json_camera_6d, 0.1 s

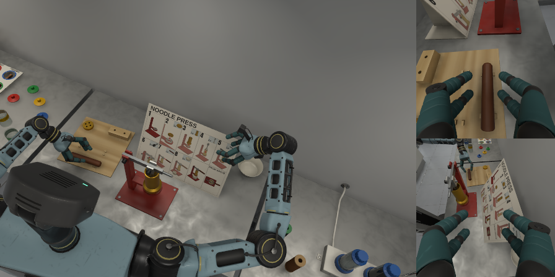R 67 34 1081, -72 8 69, 45 -70 55, 58, tips 19 -37 131, 19 37 131, -19 38 131, -19 -37 131. L -541 69 1336, 58 54 60, -30 84 -46, 43, tips 19 30 131, 19 -30 131, -19 -30 131, -19 30 131. Base. Camera 1281, 13 -55 -82
{"right": {"position": [0.067, 0.034, 1.081], "rotation": [-0.531, -0.706, -0.469, 0.452, -0.704, 0.548], "gripper": 0.058, "thumb": [0.019, -0.037, 0.131], "index": [0.019, 0.037, 0.131], "middle": [-0.019, 0.038, 0.131], "ring": [-0.019, -0.037, 0.131]}, "left": {"position": [-0.541, 0.069, 1.336], "rotation": [0.752, -0.082, -0.654, -0.305, 0.836, -0.456], "gripper": 0.043, "thumb": [0.019, 0.030, 0.131], "index": [0.019, -0.030, 0.131], "middle": [-0.019, -0.030, 0.131], "ring": [-0.019, 0.030, 0.131]}, "base": [0.000, 0.000, 0.000]}

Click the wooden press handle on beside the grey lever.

{"right": {"position": [0.067, 0.034, 1.081], "rotation": [-0.531, -0.705, -0.470, 0.452, -0.704, 0.547], "gripper": 0.058, "thumb": [0.019, -0.038, 0.131], "index": [0.019, 0.037, 0.131], "middle": [-0.019, 0.038, 0.131], "ring": [-0.019, -0.038, 0.131]}, "left": {"position": [-0.539, 0.080, 1.350], "rotation": [0.756, -0.077, -0.649, -0.306, 0.836, -0.456], "gripper": 0.043, "thumb": [0.019, 0.030, 0.131], "index": [0.019, -0.030, 0.131], "middle": [-0.019, -0.030, 0.131], "ring": [-0.019, 0.030, 0.131]}, "base": [0.000, 0.000, 0.000]}
